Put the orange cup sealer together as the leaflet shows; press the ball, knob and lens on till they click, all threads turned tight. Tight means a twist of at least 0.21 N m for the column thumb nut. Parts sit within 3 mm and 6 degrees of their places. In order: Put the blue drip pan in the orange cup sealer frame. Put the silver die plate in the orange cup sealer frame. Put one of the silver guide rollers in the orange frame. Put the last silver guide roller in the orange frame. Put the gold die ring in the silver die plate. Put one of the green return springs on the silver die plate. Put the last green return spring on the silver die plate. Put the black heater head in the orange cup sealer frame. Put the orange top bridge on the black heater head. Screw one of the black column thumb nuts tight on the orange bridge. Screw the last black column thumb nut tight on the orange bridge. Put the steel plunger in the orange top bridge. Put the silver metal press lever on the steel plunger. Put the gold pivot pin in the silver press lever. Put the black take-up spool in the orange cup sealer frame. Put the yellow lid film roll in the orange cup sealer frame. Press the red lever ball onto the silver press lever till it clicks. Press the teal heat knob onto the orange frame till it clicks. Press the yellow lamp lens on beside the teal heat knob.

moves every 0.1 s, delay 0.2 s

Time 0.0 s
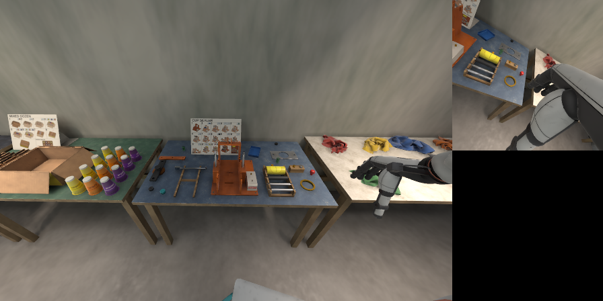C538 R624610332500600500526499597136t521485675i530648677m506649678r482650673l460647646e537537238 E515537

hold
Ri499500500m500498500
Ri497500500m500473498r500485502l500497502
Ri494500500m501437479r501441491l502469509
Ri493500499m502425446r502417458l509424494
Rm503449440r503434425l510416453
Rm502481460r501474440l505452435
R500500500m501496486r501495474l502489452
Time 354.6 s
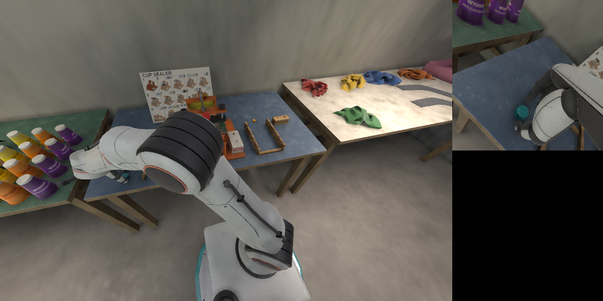C551 R378659342499600502452498588028t521532676i522601678m509561605r486557594l470555585e486546284 E485550

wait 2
Rt500502500i500498500
Rt500504500i500495500
Rt500504500
Rt500504500i500495500
Rt500503500i500495500
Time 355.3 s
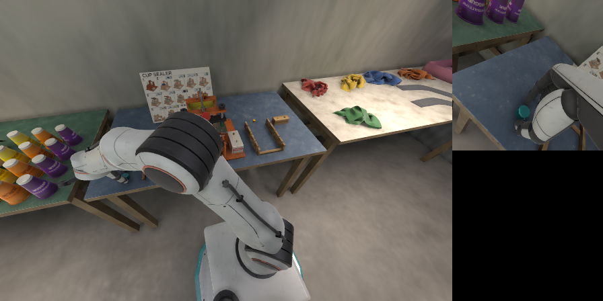C551 R378659342499600502452497588023t521535676i522597678m509561605r486557594l470555585e485546284 E485550

Rt500503500i500495500
Rt500503500i500495500
Rt500504500i500495500
Rt500504500i500495500
Ri500495498
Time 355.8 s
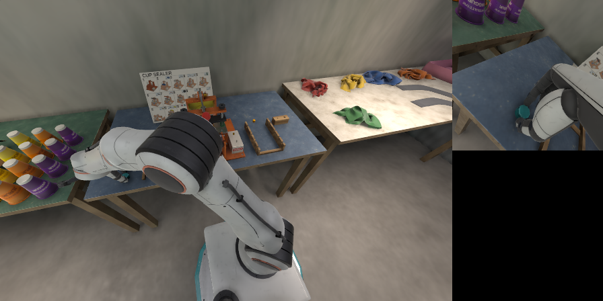C551 R378659342499600502452497588016t522539676i522591678m509562606r486557594l470555585e485546284 E485550

Rt501515496i502484495m500500496r500501497l500501497
R501500500t502526492i504474491m500499495r500500496l501500496
Rt503531489i505472489m500500495r500500496l501501496
Rt503531490i505470489m500500495r500500496l501501496
Rm500500495r500500496
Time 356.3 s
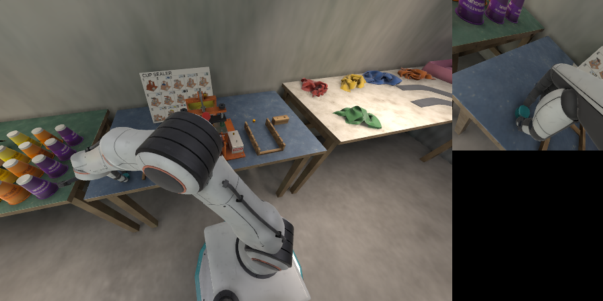C551 R378659342499600502452498588012t522542676i522588678m509561601r486557590l470556581e485546284 E485550

R501496499m500500496r500501496l500501497
R501493499m500500496r500501496l500501497
R501487500m500500496r500501496l500501497
R501483500m500500496r499501496l500501497
R504481502m500501496r499501497l500501497
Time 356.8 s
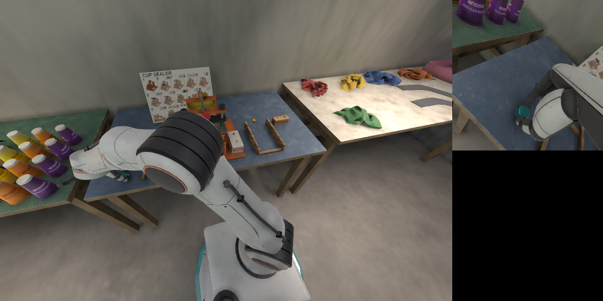C551 R378658341499600502452498588012t522542676i522588678m510562594r486558584l470558576e486546284 E485550

R506482505
R510483508m499502498r500502498
R514483510
R518480513
R521477515
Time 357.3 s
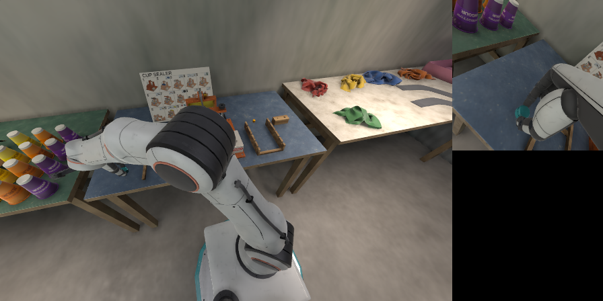C551 R381649344499600502452497588013t522542676i522588678m509564589r486560580l469559572e490543283 E485550

R525473517
R529469519
R533466519
R536466519
R537465519
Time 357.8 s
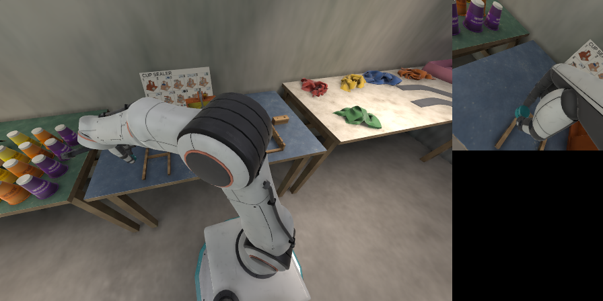C551 R394635353498600502452497588013t522542676i522588678m509564589r486560580l469559572e502538282 E485550

R538466519
R539466518
R540466517
R541467516
R541469515
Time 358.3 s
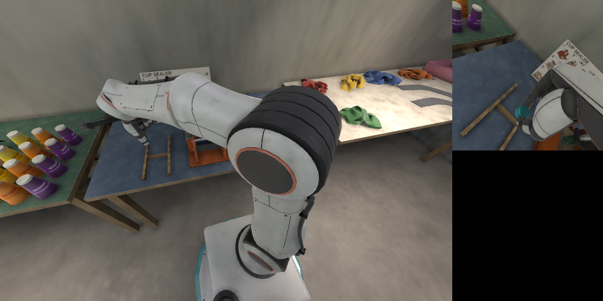C551 R414616364498600503452497588013t522542676i522588678m509564589r486560580l469559572e517533277 E485550

R543468515
R540471513499500499500
R525482508
R509493503500500499500
R501500500
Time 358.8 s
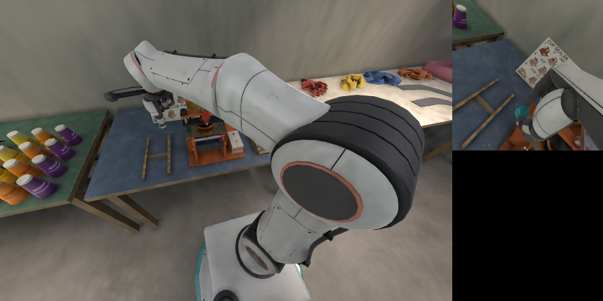C551 R435600372498600502452497588013t522542676i522588678m509564589r486560580l469559572e529532270 E485550

hold
hold
hold
R519488505
R538476510
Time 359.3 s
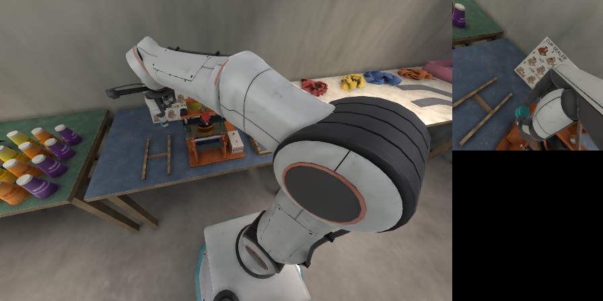C551 R436600372499600502452497588013t522542676i522588678m509564589r486560580l469559572e529532269 E485550

R548470512
R548472511
R548474511
R548477510
R550480510
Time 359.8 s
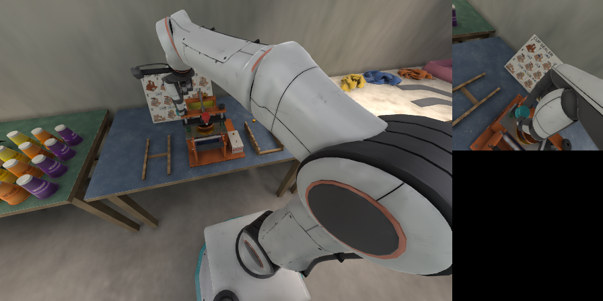C551 R456588377498600502452497588013t522542676i522588678m509564589r486560580l469559572e534532263 E485550

R550482509
R552486508
R553492508
R553501507
R551510507499500499500
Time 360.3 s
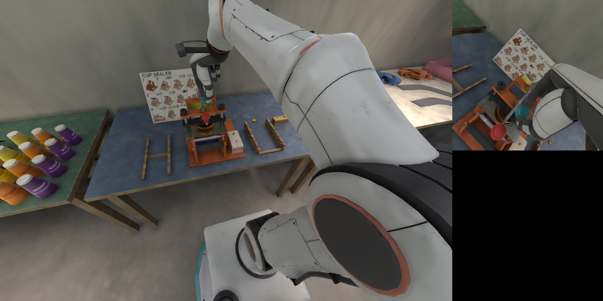C551 R486578383498600503452497588013t522542676i522588678m509564589r486560580l469559572e534532256 E485550

R546523506
R540535505
R529542503
R522548503
R515551502t502530490r499501499
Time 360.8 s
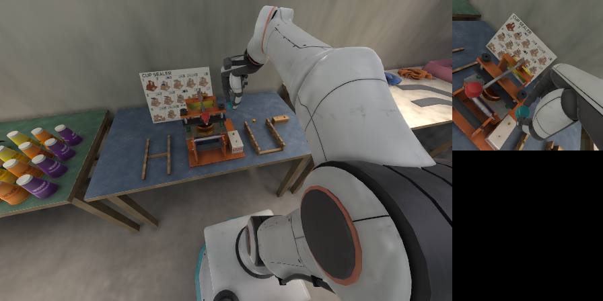C551 R508590385498600502452497587013t522542676i522588678m509564589r486560580l469559572e531532255 E485550

R511553501
R506552500
R504554500
R502548500501500500500
R501542499
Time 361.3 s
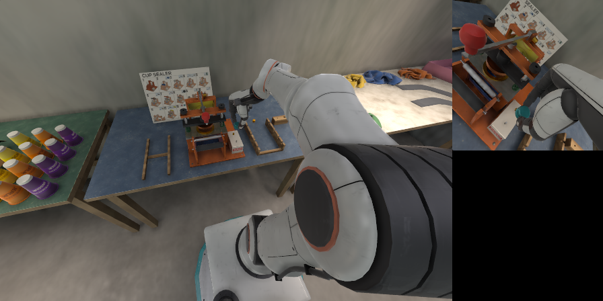C551 R514618386499600501452498588013t521542676i522588678m509564589r485561579l469559572e530532258 E485550

R500530499
R500519499
R500509499
hold
hold
